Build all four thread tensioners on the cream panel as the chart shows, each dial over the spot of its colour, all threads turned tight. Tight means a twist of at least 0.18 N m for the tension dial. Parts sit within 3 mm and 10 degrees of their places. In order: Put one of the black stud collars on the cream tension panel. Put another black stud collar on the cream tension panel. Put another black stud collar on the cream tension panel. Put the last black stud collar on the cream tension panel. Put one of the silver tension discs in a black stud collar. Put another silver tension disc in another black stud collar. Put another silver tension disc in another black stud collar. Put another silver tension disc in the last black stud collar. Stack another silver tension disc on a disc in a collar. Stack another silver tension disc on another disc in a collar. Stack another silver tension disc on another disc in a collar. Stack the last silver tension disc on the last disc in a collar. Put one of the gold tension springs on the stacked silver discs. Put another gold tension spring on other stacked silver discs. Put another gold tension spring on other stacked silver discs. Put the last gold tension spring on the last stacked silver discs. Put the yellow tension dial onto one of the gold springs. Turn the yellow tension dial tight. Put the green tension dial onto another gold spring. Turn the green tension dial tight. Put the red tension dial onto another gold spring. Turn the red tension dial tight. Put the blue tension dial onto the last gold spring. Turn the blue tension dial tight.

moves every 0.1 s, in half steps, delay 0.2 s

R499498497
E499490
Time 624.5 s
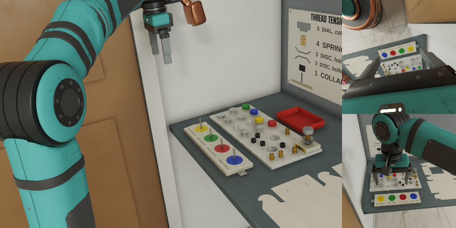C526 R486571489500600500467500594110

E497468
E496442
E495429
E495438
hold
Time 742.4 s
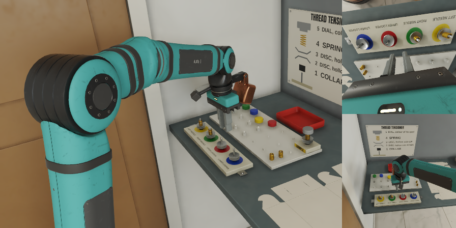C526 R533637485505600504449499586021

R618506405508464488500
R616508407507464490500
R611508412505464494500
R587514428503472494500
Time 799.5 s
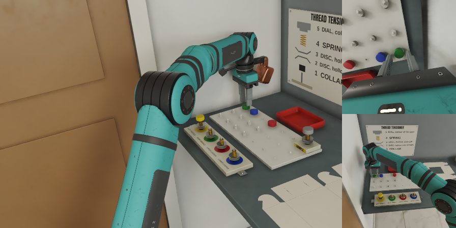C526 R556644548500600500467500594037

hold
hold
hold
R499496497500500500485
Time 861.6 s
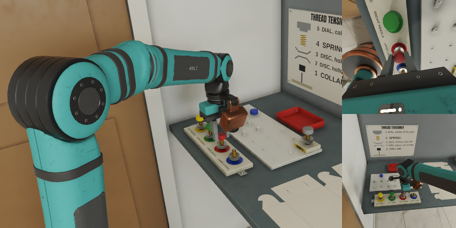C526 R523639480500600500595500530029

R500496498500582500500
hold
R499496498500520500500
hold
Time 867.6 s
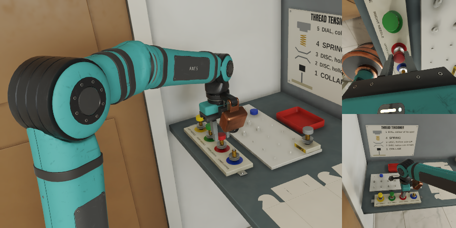C526 R523640480500600500595500532029

hold
hold
hold
hold
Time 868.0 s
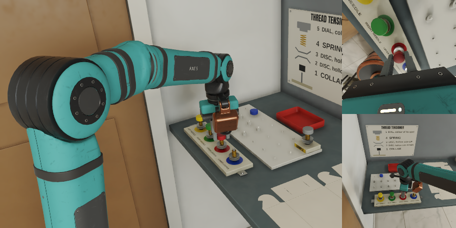C526 R523640480500600500600500509029

R500496498500526500500
R500496498500550500500
R500496498500570500500
R500496498500574500500
R500498498500556500500
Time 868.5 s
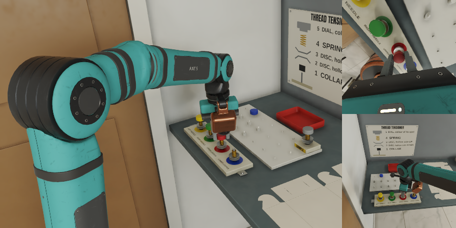C526 R523640480500600500600500494030

hold
hold
hold
R499498496500504500490
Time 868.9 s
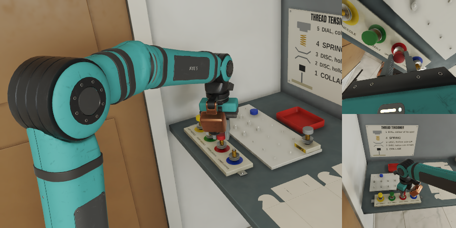C526 R523639480500600500594500467029

hold
hold
hold
R499498498500502500510
R499498498500502500509
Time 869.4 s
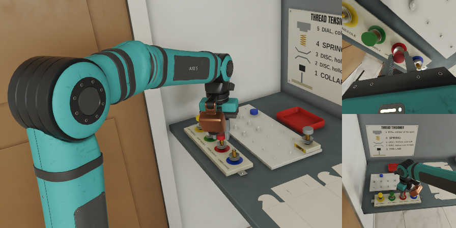C526 R523639480500600500594500466028

R499492498500500500500
R500472500500496500500
R505452507500486500500
R523452534500454500500
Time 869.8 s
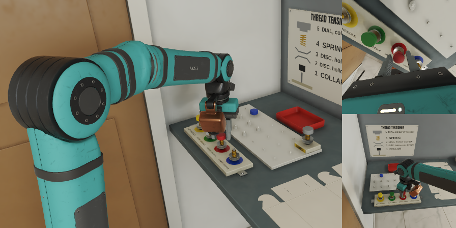C526 R523639480500600500594500466037

R543466563500418500500
R561490589500386500500
R571504602500368500500
R574512606502360498500
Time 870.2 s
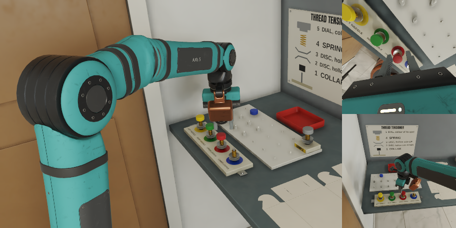C526 R527633486500600500600500492037

R575514608502358498500
R575516610503358499500
R577516610501356498500
R576518611501356499500
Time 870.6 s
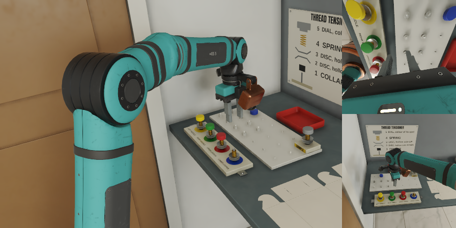C526 R539635503500600500578500562037

R575518609502356499500
R573516606502360499500
R570516600502368500500
R557518579502394500500
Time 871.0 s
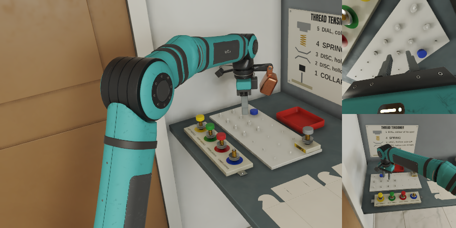C526 R551638521500600499511501599037

R539522556502424500500
R522520529503458499500
R509516513501480498500
hold
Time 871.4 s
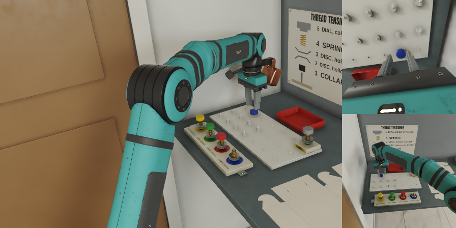C526 R560642534500600500455500589037

hold
hold
hold
hold
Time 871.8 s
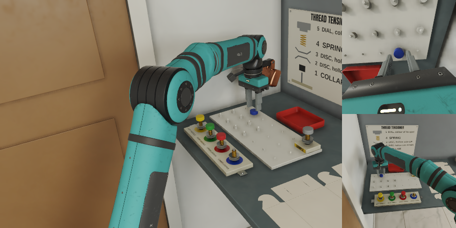C526 R561644535500600500451500587037

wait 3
R499494497
hold
hold
R499510497
R498524496
R498528496
R497522498
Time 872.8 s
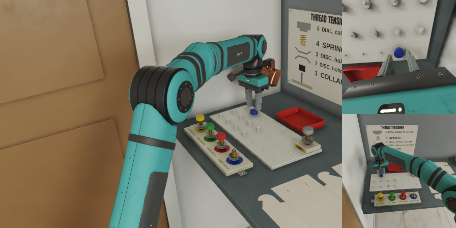C526 R561644535500600500451500587037

R498510499
hold
hold
R499498497502500501485
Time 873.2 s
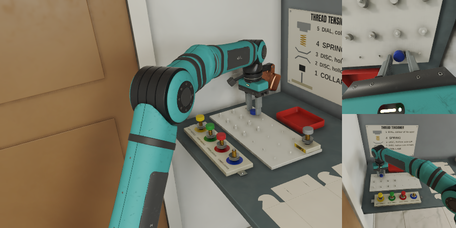C526 R561648535500600500451500587037

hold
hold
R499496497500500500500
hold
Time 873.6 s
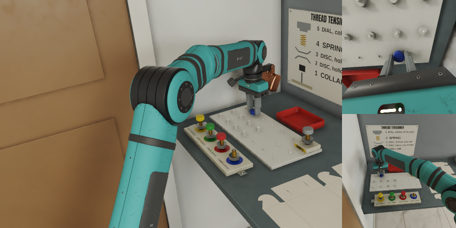C526 R561648535500600500451500587029

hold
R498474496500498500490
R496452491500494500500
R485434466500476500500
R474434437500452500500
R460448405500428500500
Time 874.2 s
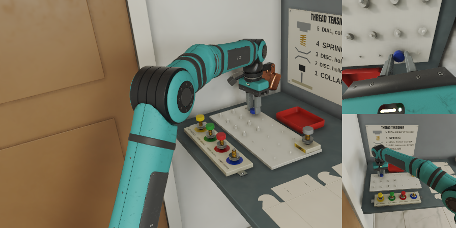C526 R561646534500600500450500586029

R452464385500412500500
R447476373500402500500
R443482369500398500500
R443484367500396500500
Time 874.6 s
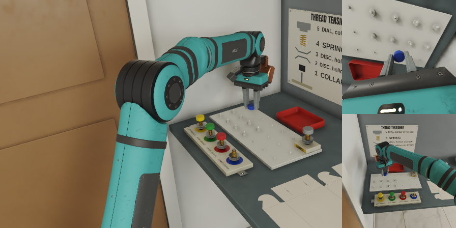C526 R556637523500600500425500566029

R444484367500398500500
R444486367500398500500
R444484367500398500500
R443484367500396500500
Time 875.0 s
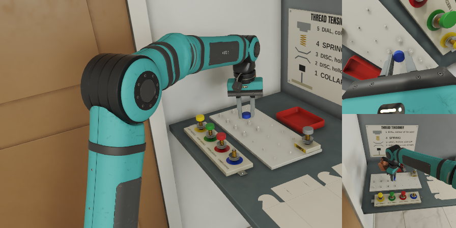C526 R547635502500600500401500516029

R444484368498396500500
R444486369498398499500
R448488375498404499500
R457498398500422500500
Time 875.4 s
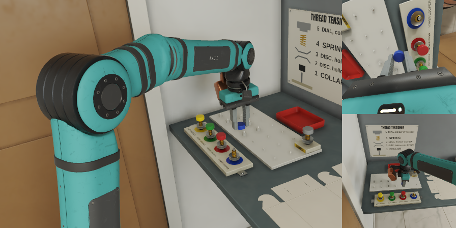C526 R537633479500600501411501454029

R468512425499442502500
R481524457499466501500
R491528479
R496522491
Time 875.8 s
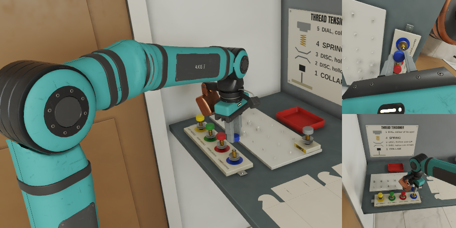C526 R531633463500600501438501421029

R499516496
hold
R499502498
hold
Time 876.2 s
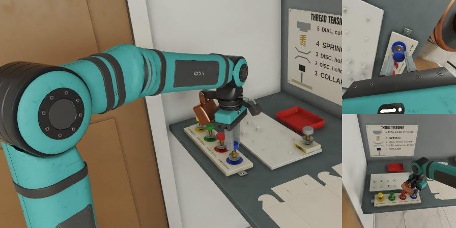C526 R530637462500600500442500419029

hold
R499498498500526500500
R499498498500554500500
R499498498500592500500
R499498499501620499500
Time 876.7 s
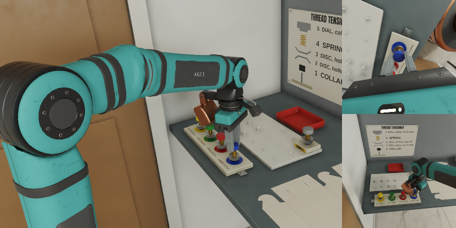C526 R530638462500600500440500420029

R498498499500638500500
R500498500500646500500
R500498500500648500500
R500498498500650500500
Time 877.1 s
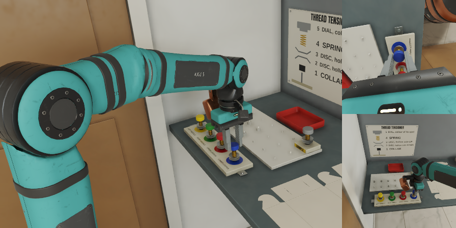C526 R530638462500600500406500465029

R500498498500650500500
R499498498500650500500
R499498498500650500500
R500498497500650500500
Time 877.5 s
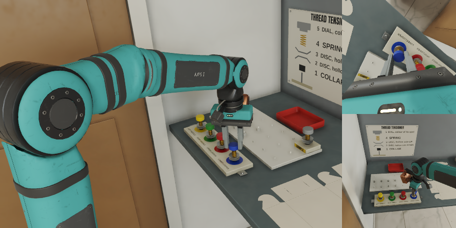C526 R530638462500600500416500553029

R500498497500650500500
R499498497500650500500
R499498498500650500500
R500498498500650500500
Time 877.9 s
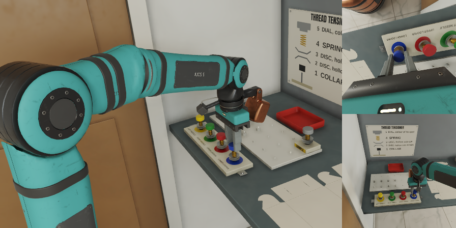C526 R530638462500600500472500596029

R500498498500650500500
R499498498500650500500
R498498497500650500500
R499498499500650500500
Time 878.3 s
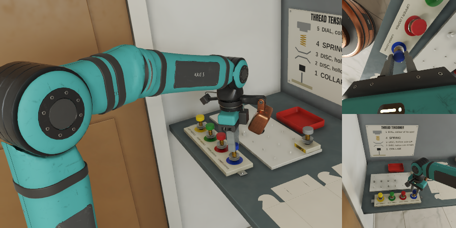C526 R530638462500600500551500586029

R500498497500650500500
R499498497500648500500
R498498498500628500500
R498498498500602500500
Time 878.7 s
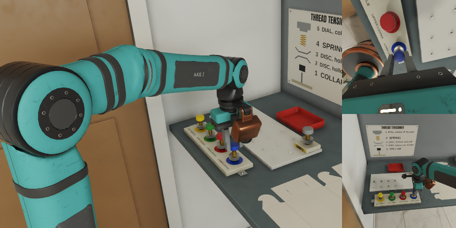C526 R530638462500600500599500511029

R498498498500564500500
hold
hold
hold
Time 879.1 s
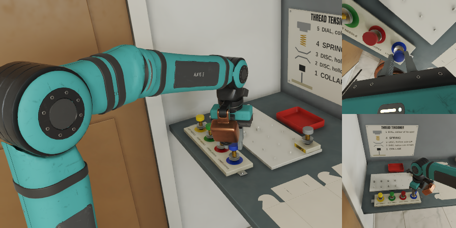C526 R530638462500600500591500458029

hold
hold
R499498498500474500510
R499498498500444500509
R499498498500406500500
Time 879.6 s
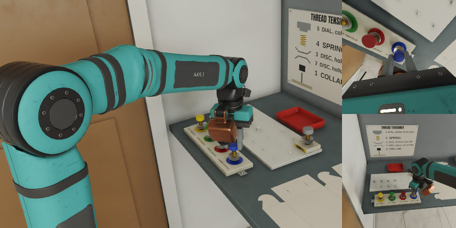C526 R530638462500600500590500456029

R499498498500378500500
R500498498500362500500
R500498498500356500500
R500498498500354500500
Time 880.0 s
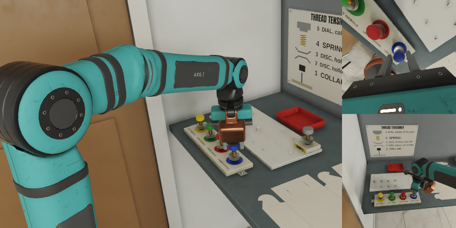C526 R530638462500600500600500495038

R499498497500352500500
R499498497501352498500
R499498499501352499500
R499496498502354499500
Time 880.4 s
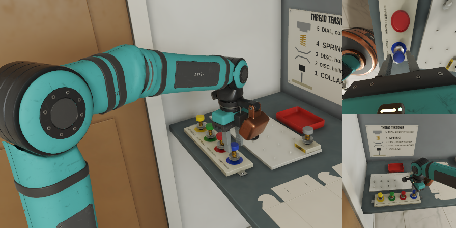C526 R530638462500600500566500575038

R499496498500354500500
R500498498500354500500
R498498498500352500500
R498498498500352500500
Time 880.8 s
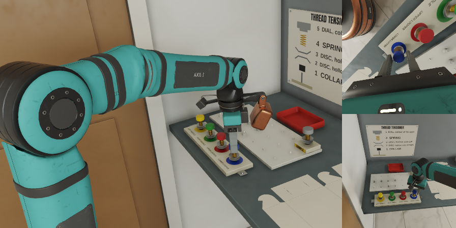C526 R530638462500600500502500600038

R499498497500352500500
R499498497500352500500
R500498497500352500500
R498498497500354500500
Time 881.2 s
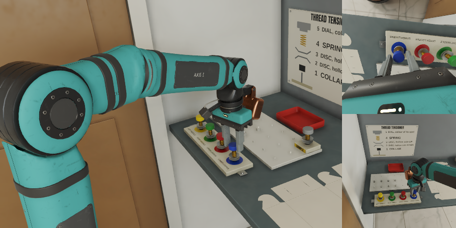C526 R530638462500600500429500570038

R499498496500354500500
R498498498500354500500
R500496498500352500500
R499496498500352500500
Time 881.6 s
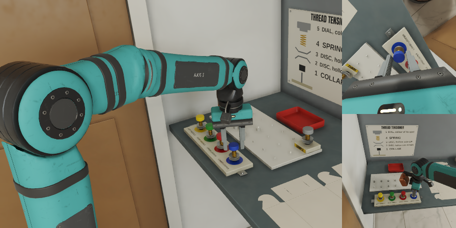C526 R530638462500600500400500497038

R499496497500352500500
R500498497500354500500
R499498499500354500500
R499498498498354501500
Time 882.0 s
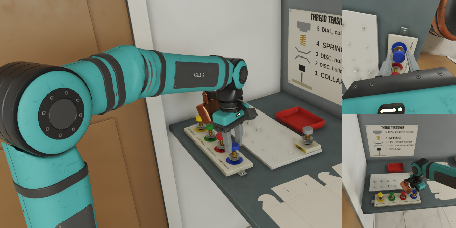C526 R530638462501600500433501425038

R499498498498352501500
R500498498500364500500
R498498498500384500485
R499498498500436500500
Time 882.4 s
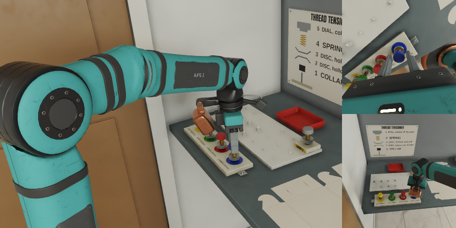C526 R530638462500600500508500400038

R499498497500498500500
R499498497500560500500
R499498497500604500500
R499498497500630500492
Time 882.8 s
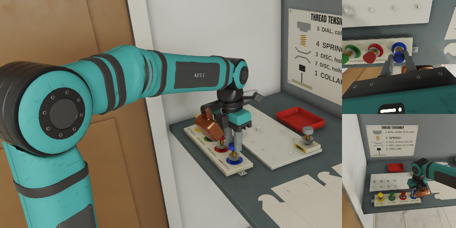C526 R530638462500600500551500414029

R499498498500642500500
R498498498500646500500
R498498498500648500500
R498498499500648500500
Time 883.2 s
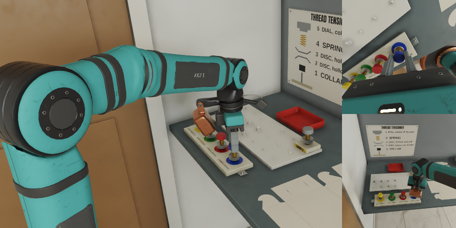C526 R530638462500600500481500402029

R499498498500648500500
R499498498500646500500
R498498499502646501500
R498498499502646501500
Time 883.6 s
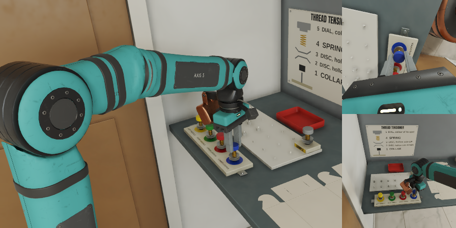C526 R530638462500600500422500438029

R498498499502648501500
R498498498502648500500
R500498498502648500500
R499498498502648499500
